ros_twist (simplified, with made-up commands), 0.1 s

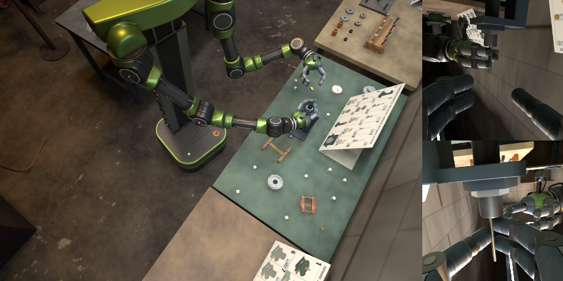R 595 364 997, -20 98 -6, -98 -20 0, 0, tips 0 -8 144, 12 7 146, -12 7 146. L 520 452 1014, 71 -71 -1, 71 71 3, 40, tips 0 29 145, 12 -28 146, -12 -28 146. Base. Camera 795 -404 2042, -32 24 -92, 64 77 -2

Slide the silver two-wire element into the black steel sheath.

right_twist: {linear: {x: -0.001, y: -0.007, z: 0.005}, angular: {x: 0.00, y: 0.00, z: 0.00}}
right_gripper: {position: 0.000}
right_thumb: {thumb_x: 0.000, thumb_y: 0.000, thumb_z: 0.000}
right_index: {index_x: 0.000, index_y: 0.000, index_z: 0.000}
right_middle: {middle_x: 0.000, middle_y: 0.000, middle_z: 0.000}
left_twist: {linear: {x: 0.000, y: 0.000, z: 0.000}, angular: {x: 0.00, y: 0.00, z: 0.00}}
left_gripper: {position: 0.040}
left_thumb: {thumb_x: 0.000, thumb_y: 0.000, thumb_z: 0.000}
left_index: {index_x: 0.000, index_y: 0.000, index_z: 0.000}
left_middle: {middle_x: 0.000, middle_y: 0.000, middle_z: 0.000}
cmd_vel: {linear: {x: 0.000, y: 0.000}, angular: {z: 0.00}}
